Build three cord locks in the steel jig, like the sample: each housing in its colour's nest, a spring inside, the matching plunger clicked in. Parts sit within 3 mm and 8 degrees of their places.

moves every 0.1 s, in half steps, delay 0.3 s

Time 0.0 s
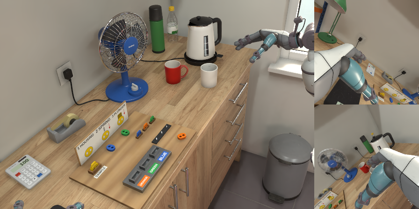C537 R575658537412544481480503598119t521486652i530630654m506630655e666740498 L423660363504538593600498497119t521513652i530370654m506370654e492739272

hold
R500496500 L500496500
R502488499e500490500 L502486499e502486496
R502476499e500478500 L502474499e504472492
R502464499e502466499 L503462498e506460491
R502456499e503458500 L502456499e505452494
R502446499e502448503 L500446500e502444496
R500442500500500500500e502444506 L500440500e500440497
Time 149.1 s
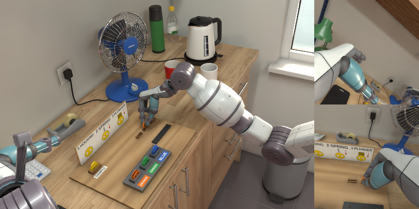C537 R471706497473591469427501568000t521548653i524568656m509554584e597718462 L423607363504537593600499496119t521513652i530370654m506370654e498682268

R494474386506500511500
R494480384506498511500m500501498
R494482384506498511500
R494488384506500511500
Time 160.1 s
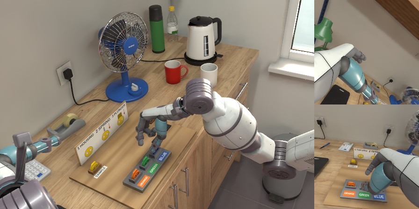C537 R479685443466590473426492567017t521532653i522585655m509554593e594723451 L423607363504537593600499496119t521513652i530370654m506370654e498682269

R546484543503500508500
R533496530
R523506520502500503500
R513508510
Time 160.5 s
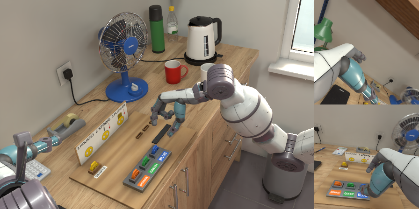C537 R492678455460589477427484567030t521523653i522593654m509554593e605723459 L423607363504537593600499496119t521513652i530370654m506370654e498682269

hold
hold
hold
hold
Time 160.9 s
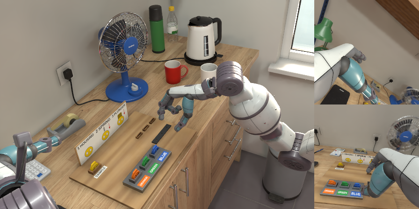C537 R497678459457588478427481566031t521523653i522594654m509554593e612725461 L423607363504537593600499496119t521513652i530370654m506370654e498682268

hold
hold
hold
hold
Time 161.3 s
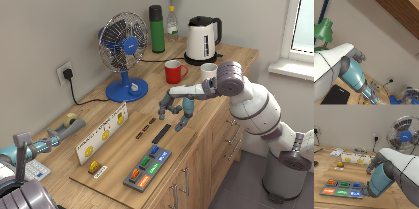C537 R497678459457588478427481566031t521523653i522594654m509554593e612725461 L423607363504537593600499496119t521513652i530370654m506370654e498682268

hold
hold
hold
hold
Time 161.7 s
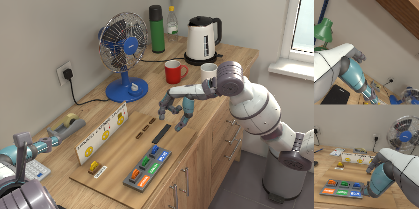C537 R497678459458588478427481566031t521523653i522594654m509554593e612725461 L423607363504537593600499496119t521513652i530370654m506370654e498682268

done
